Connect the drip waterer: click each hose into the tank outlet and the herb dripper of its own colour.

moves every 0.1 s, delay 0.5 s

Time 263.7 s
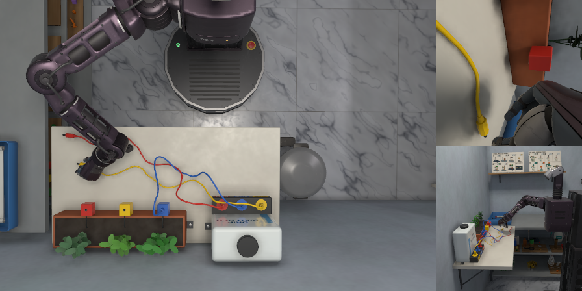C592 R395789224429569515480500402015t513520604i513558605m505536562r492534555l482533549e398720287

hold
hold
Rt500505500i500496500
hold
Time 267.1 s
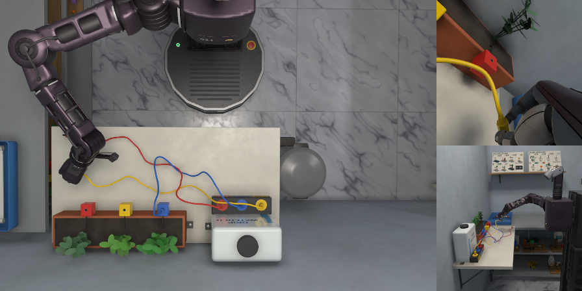C592 R396770221470596499454484413003t513528604i513550605m506538553r492535547l482535543e391716301

R520490487490507486500
R521492486490506486500
R521493486490506487500
R521493485489506487500
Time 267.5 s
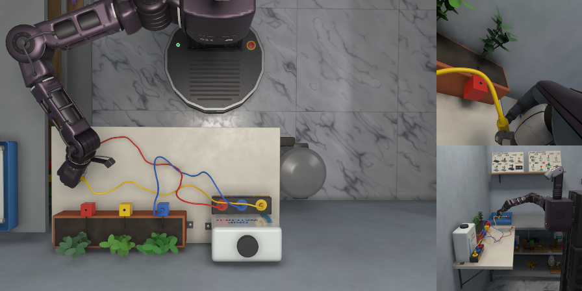C592 R401763217489598486442483420003t513528604i513550605m506538553r492535547l482535543e390715303

R521494485490507486500e504498491
R521495485490507486500
R521495484490507486500
R520497483490506486500
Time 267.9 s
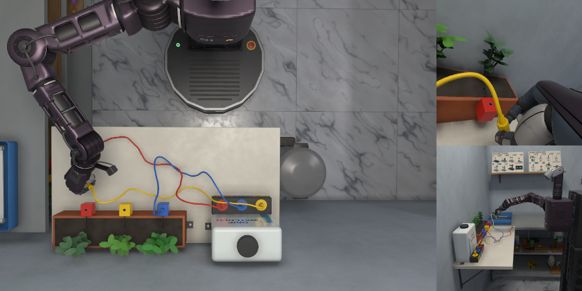C592 R410759211507596472432484429003t513528604i513550605m506538553r492535547l482535543e391715300

R519498482490506487500t504521491r500501500
R519500482490506487500
R517504483490506488500
R514509486492505489500
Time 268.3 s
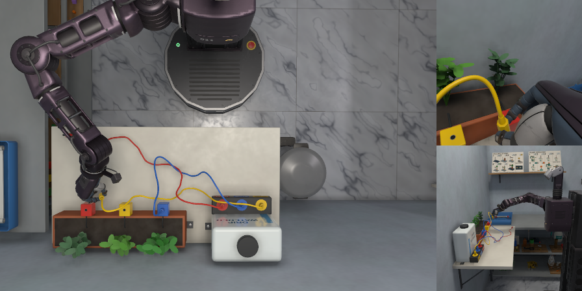C592 R419757204522588457422489438003t513528604i513550605m506538553r492535547l482535543e393715296

R509510492495503494500
R503507497
R501504501
R501501501500500500500
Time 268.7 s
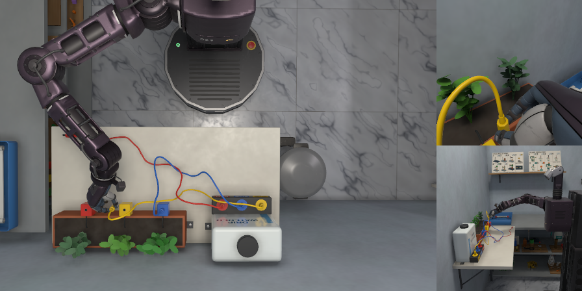C592 R427756195533575443416497447003t513529604i513550605m506538553r492536547l482535543e396717290

hold
R501499501
hold
hold
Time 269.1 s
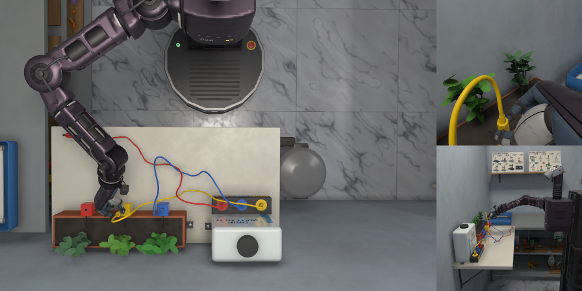C592 R429760192536569437413500450003t514529604i513550605m506538553r492536547l482535543e398720287

R502505500501500501500
R502510500501500503500e503499495
R502513500e502501497
R502511500
R502510501
R501507501
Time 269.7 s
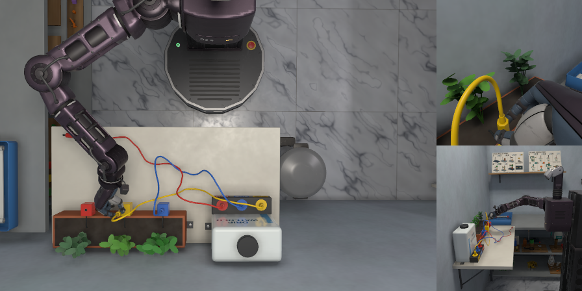C592 R429760192536569437413500450003t514529604i513550605m506538553r492536547l482535543e398720287

R501504501
hold
Rt502521491
hold
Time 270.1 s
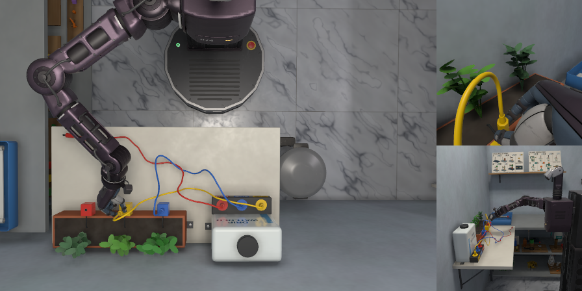C592 R430765192535571438414498450003t514529604i513550605m506538553r492536547l482535543e399721285

hold
hold
hold
hold
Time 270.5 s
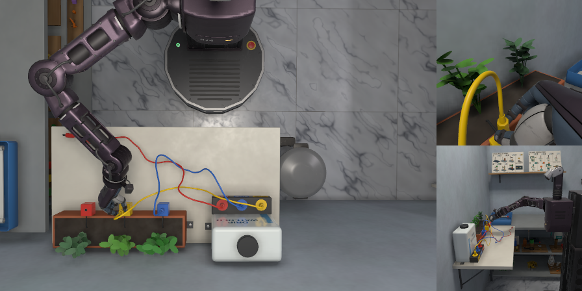C592 R430767192535570438414498450003t514529604i513550605m506538553r492536547l482535543e399722285

hold
R501500500501500501500
R501502500
R501503501
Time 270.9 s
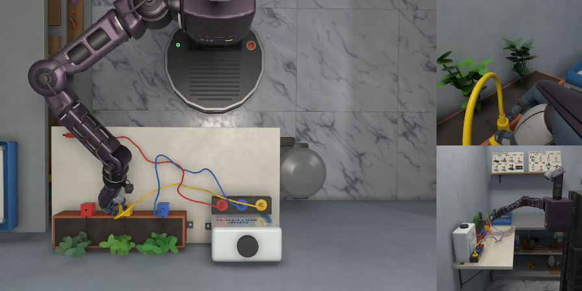C592 R430767192535570438414498450003t513529604i513550605m506538552r492536547l482535543e399722285

R501504501
R500504501
R501504501
hold
hold
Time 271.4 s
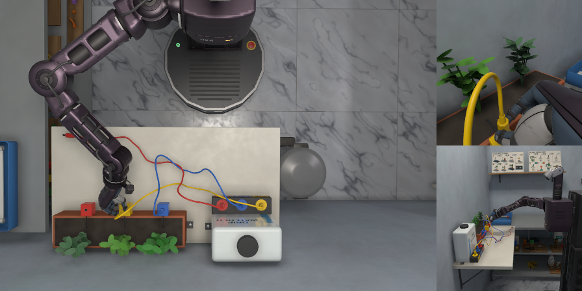C592 R430768191534571439414498450003t513529604i513550605m506538552r492536547l482535543e399722285

hold
R501503500t502522491i504479491
R501505500
R501506501
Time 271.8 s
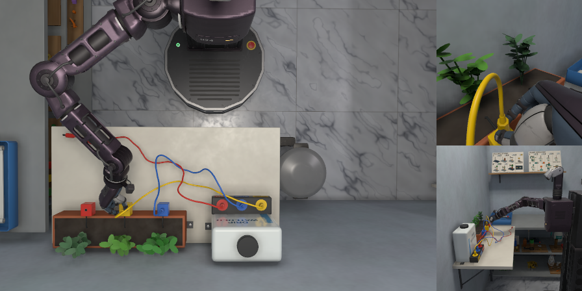C592 R430769192534571439414498450003t514529604i513550605m506538553r492536547l482535543e399723285

R501507501i504478490
R501507500
hold
R501503500
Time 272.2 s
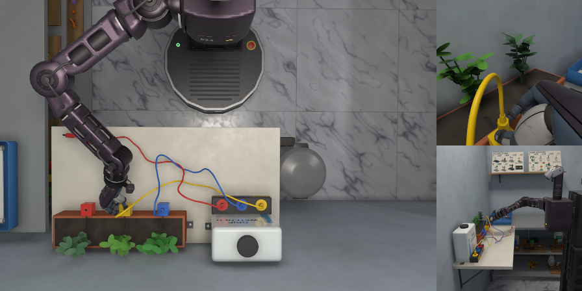C592 R430770191534571438414498450003t514529604i513550605m506538552r492536547l482535543e399723285

R501500500
R501500500
R501500500
hold
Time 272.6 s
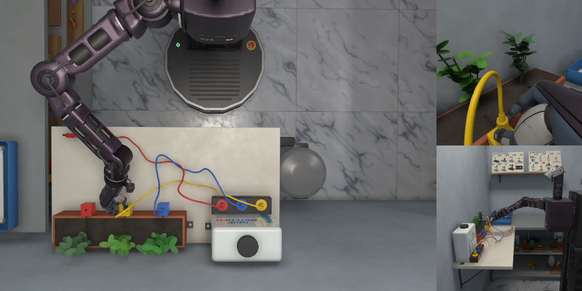C592 R430771192534571438414498450003t515529604i514550605m506538552r492536547l482535543e399724285

hold
Rt500511496i501488496
R501500500t501500500i500499500
Rt500498500i500502500
Rt500496500i500504500
hold
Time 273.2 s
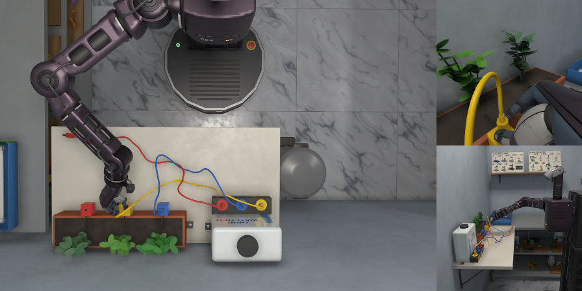C592 R430771192534571439414498450004t514529604i514551605m506538552r492536547l482535543e399724285

R501499501
Rt499498500i499501500m500499504r500500501l500499501
Ri499501500m500500505r500498505l500498504
Ri499501500m500500505r500499504l500499503
R501498500t499499500i499501500m500500505r500498504l501498503
R501496500m500500502r500498503l501499504
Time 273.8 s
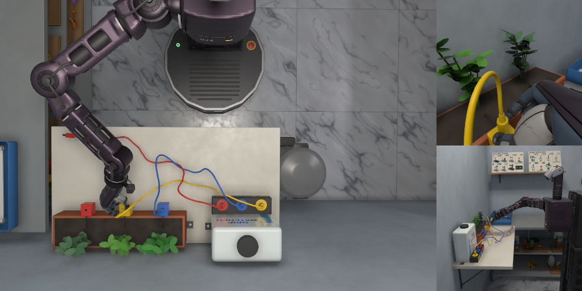C592 R430771191534571439414498450010t514525604i514555605m506538552r492536547l482535543e399724285

R501493501500501500500m500500502r500499503
R501491502500501499500m499500502
R501490502501501499500
R501490501501501499500r500501501
R501492501m500500501
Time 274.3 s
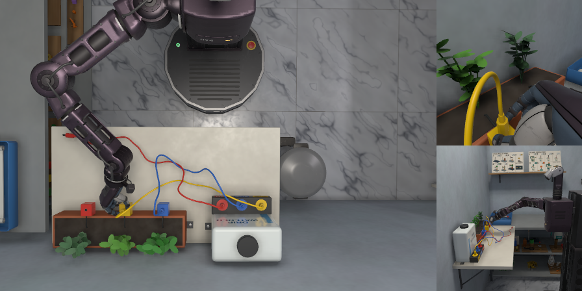C592 R430771192534571439414498450011t514523604i513556605m506537558r492534551l482533546e399724285

hold
R501498501r500500501
hold
hold
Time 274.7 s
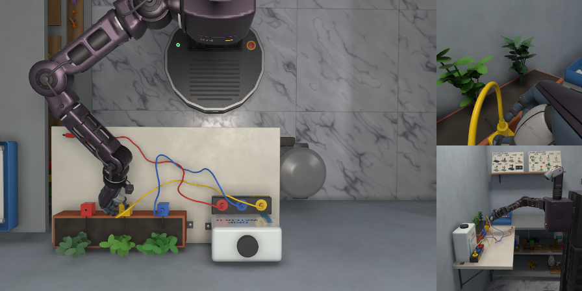C592 R430767192534571439413499451012t513523604i513556605m505537561r492533554l482533550e399722285

hold
Rt499504500i500495500
R502500500
Ri501494500
Rt500503500i500494500
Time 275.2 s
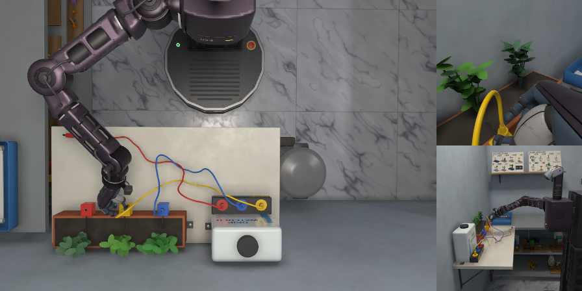C592 R430765192534571439413500451012t513523604i513556605m505537562r492534556l482533550e399722285

R501499501t500503501i500495500
Ri500497500
Rt500504500
Rt501505498i501493498r500500499
Rt501507497i502491497m500500497r500500497l500500498
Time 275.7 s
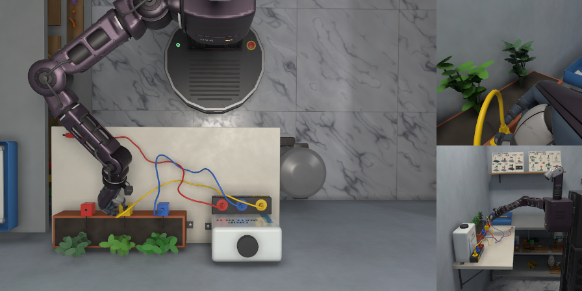C592 R430766192534571439413500451005t512527604i513551606m505537562r492534556l482533550e399722285

Rt501503498i501494498
Rt501504499i501494498l500500498
Rt501507498i501492497m500500497r500500498l500501498
Rt501511497i502488496r500500498
Rm500500497r500500498l501501498
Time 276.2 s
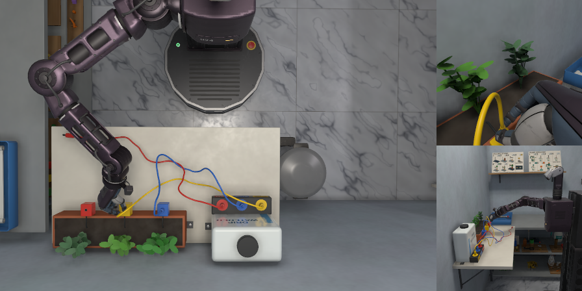C592 R430765192534571439413500451000t512530604i513547606m505537562r492534555l482533550e399722285

Rr500500498
Rt501510497i501490496m500500498r500500498l500500498
Rt501508498i501492497m500500498r500501498
Rt501506499i501494498l500501499
R501500501t501505499i501495499m500500501
R501502501r499501501l500500501
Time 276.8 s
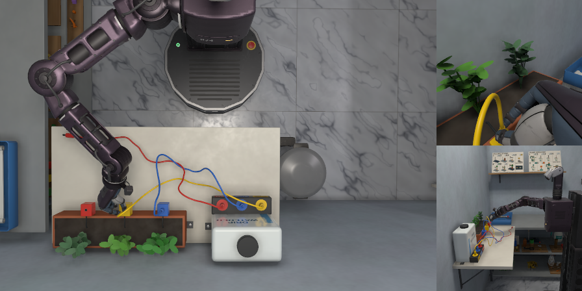C592 R430765192534571439413500451000t513530604i514545606m505537557r492534551l482534546e399722285

R500505500i501494498m500500502
R501508500t500505499m500500502r500500502l500499502
R501511501t499505499i500495499m500500502
R501514501t499504499i500496499m500500502r500499502l501500502
R501518501i500497499m500500502e501503499
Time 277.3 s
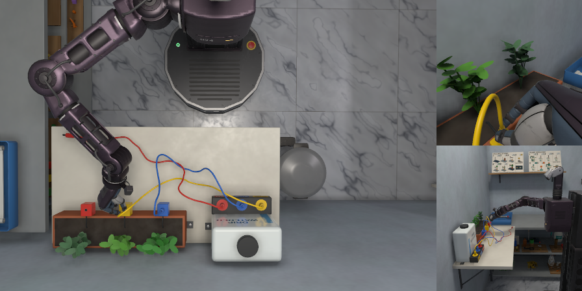C592 R430765192534571439413500451000t513529605i514546606m505537555r492535549l482535544e399722285

R501521500r500500502l500500502
R501522500m500500502
Rt498505499
R502521499r500500501
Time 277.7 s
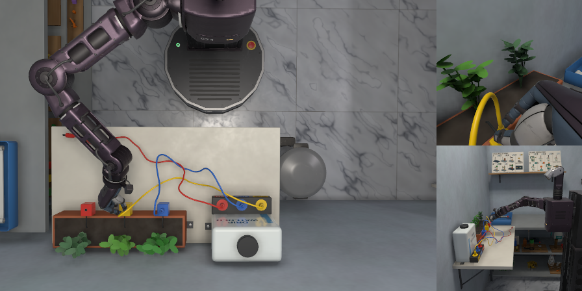C592 R430766192534570438413499451000t514528605i514545606m505537557r492535551l482534546e399722285

hold
hold
Rm500500501
R503519498l500499501
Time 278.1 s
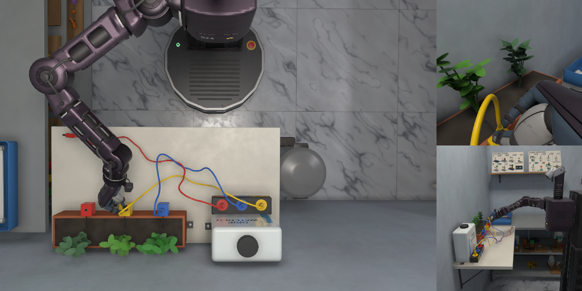C592 R429767192534569436412498452002t515527605i515544605m505537560r492534553l482534548e399723285

R502516497
R502514496i499498500
R502517496
R502520498
R502517499
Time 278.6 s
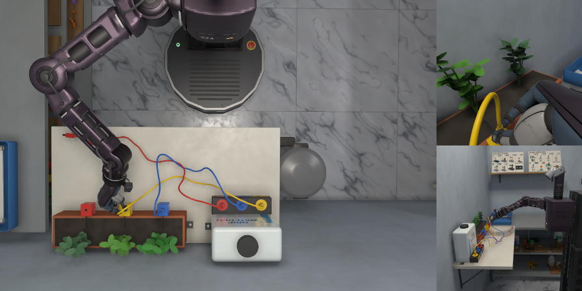C592 R429767192534569436412498452001t516527605i515544606m505537561r492534554l482533548e399723285

hold
hold
hold
R502511499t497506498i500495498r500500501
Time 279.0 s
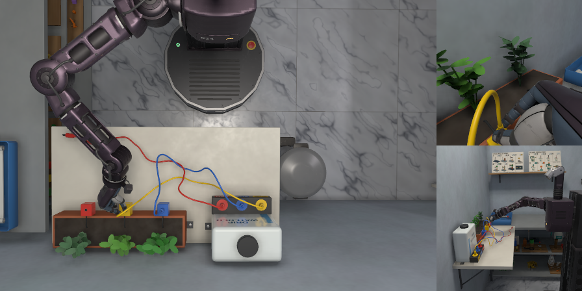C592 R429768191534570437413499452001t516528605i514545606m505537561r492534554l482533549e399723285

R503505500t498511496i501490496m500500499r500499500l501501499
R503501500t498511497m500500498r500500498l501501498
R502499500t498510497
R502497501t499511497i501489496m500500498l500500498
R502496501t500512496i502487495m500500498r500501498
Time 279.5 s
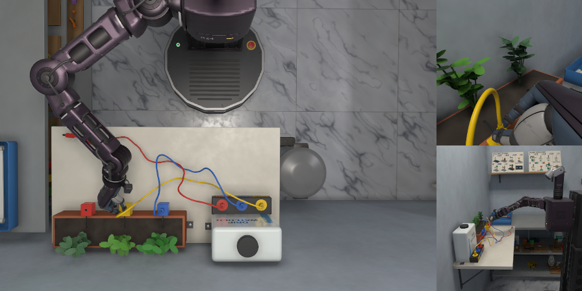C592 R429768192534570437413499451001t516528605i514546606m505537561r492534554l482533549e399723285

Rt501513496i503486495m500500497r500500498l500500498
Rt500509497i502490496r500500498
Rm500500498r500500498l500501498
Rm500500498
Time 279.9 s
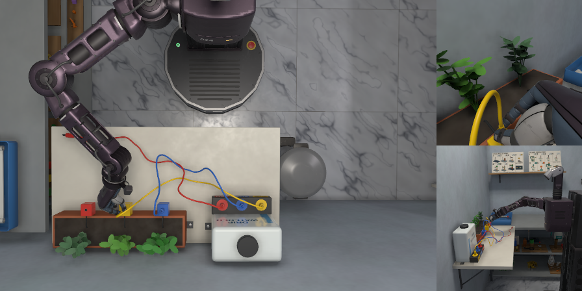C592 R429768191534571439413500451000t514529605i514545606m505537559r492534552l482534547e399722285

Ri500490497
Rt501507498i500492498
R500500502t501501499i500500499m500500503r500500502l501499502
R499498504t501494500i499509500m500500505r500499504l500499503
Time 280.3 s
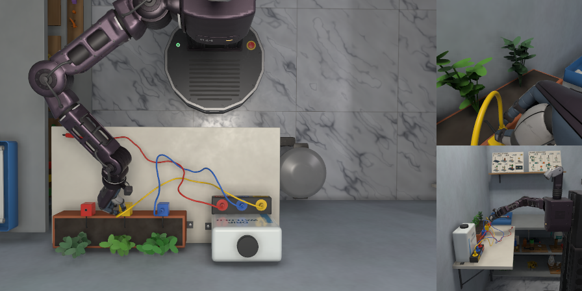C592 R429767191534572439413500451000t513530605i516545606m505537556r492534550l482534545e399722285

R498493508t501492500i499513500m500500505
R494486513t500492500i499512498m500500505
R490481519501499502500t500495500i500507499m500500502r500500502l500500501
R487483523503497505500t500498500i500502500m500500502l500500501
R485489525506495509500r500500502l501499503
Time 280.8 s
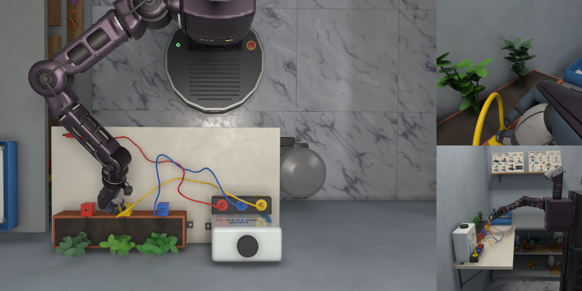C592 R429767191534571439413500451000t512529605i514546606m505537555r492535549l482534545e399722285

R484496524508494512500
R484500523509493514500l500500501
R485504521510492514500
R486506519510492514500
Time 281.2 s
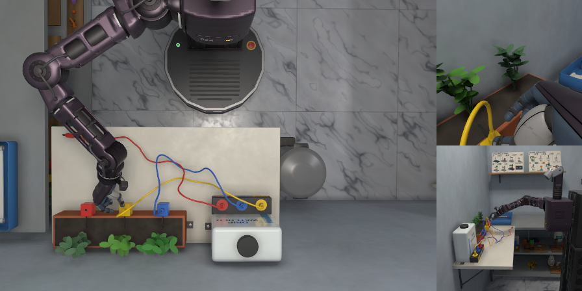C592 R426762196534572439413499451014t513521605i513558605m505537562r492534553l482533547e396720290

R487506518509493514500
R487506518509493513500
R487507518509493513500
R487507518509493514500
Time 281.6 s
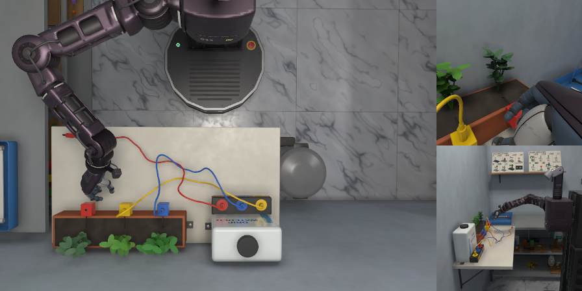C592 R419760207526582450418491444015t513520605i513558606m505537562r492534555l482532550e391718299

R487507518509492514500
R487507518509492514500
R487507518509493514500
R487508519509493514500
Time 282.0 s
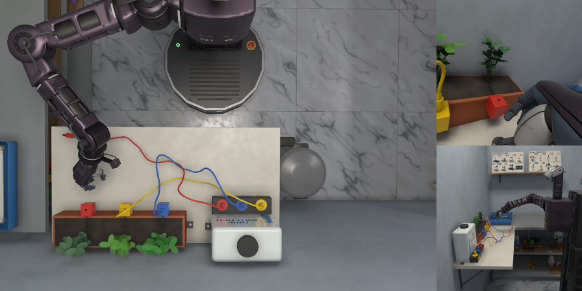C592 R413763215513592464427484433015t513520605i513558606m505537562r492534555l482533550e389718305

R487508518509493514500
R487507518510493514500
R487507518510492513500
R487508519509492513500
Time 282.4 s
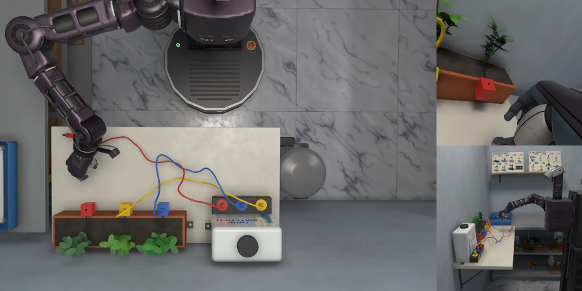C592 R406766223497597477439480423015t513520605i513558606m505537562r492534555l482533550e388718310

R487508519509493514500
R488508518509493514500
R488509518509493514500
R488509517509493514500
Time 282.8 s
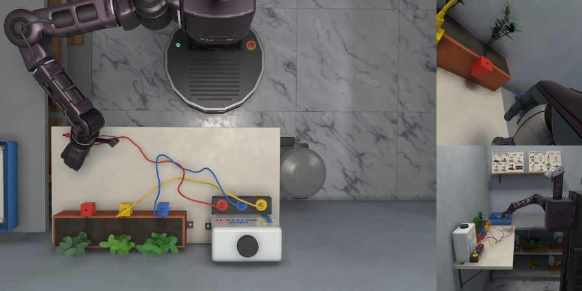C592 R400769231479597489451480415015t513520605i513558606m505537562r492534555l482533550e387719314

R489510517509493514500
R490511516509493513500
R492514513509492513500
R494517509509492514500
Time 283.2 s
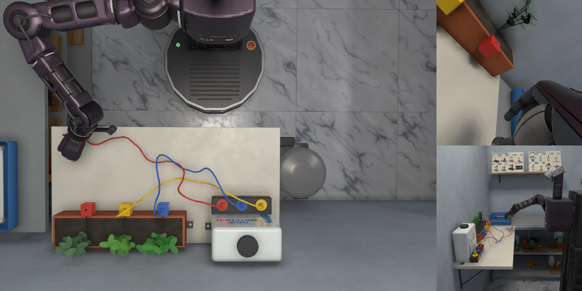C592 R393773239461592498465484408015t513520605i513558606m505537562r492534555l482533550e386720319

R498518505508494512500
R500515502506496509500
R501509500504497505500
R502504500
